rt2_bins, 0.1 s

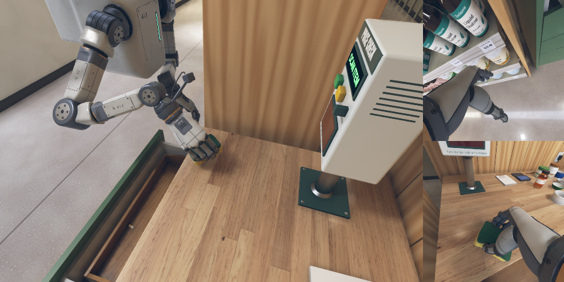R 428 -304 218, 33 37 -87, 77 -64 2, 48, tips 16 12 125, 21 75 126, 4 75 125, -13 71 122, -28 71 109. L 194 6 21, -24 -4 -97, -91 -34 24, 96, tips 15 12 123, 21 -106 124, 4 -106 125, -13 -107 122, -28 -104 102. Camera 588 -771 706, -23 69 -69, 95 32 1

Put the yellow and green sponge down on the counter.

0 134 129 123 119 138 129 168 128 128 128 128 128 128 128 128 128 128 128 128 128 128 128 128 128 128 128 128 128 0 128 128 128 128 128 128 128 128 128 128 128 128 128 128 128
